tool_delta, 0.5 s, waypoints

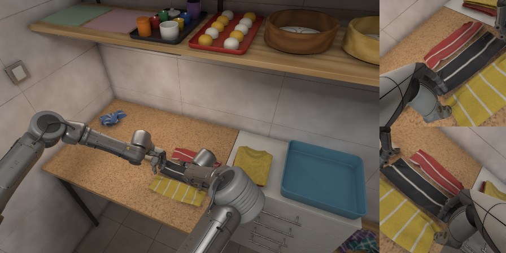R 1 938 584, -15 94 -32, 28 35 89, 29, tips 15 28 134, 26 73 136, 7 73 135, -11 43 71. L -206 938 677, -13 94 -33, -46 -35 -81, 30, tips 15 -28 134, 25 -74 135, 7 -74 135, -11 -43 72. Base. Camera 1806, -4 69 72, 100 5 0

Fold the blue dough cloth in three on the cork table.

R502459436471500501501t500499500i500500500m500500500r500500500 L483520438529503490501t500500500i500500500m500500500r500500500 B500500500
